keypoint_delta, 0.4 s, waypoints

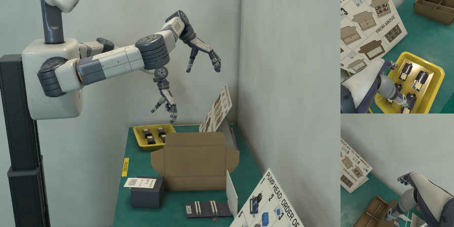R 126 374 1721, 0 100 0, 99 0 13, 96, tips 15 -12 123, 21 106 124, 4 106 125, -13 107 122, -28 104 102. L -54 706 2126, -43 90 -9, -87 -38 33, 96, tips 15 11 123, 23 -105 125, 6 -105 125, -10 -41 66, -22 -40 59. Base. Camera 846, -1 31 95, 100 2 0

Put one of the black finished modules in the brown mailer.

R500500500t500500500 L481511546527506394543495498t500500500i500500500m500500500r500500500l500500500 B500500500
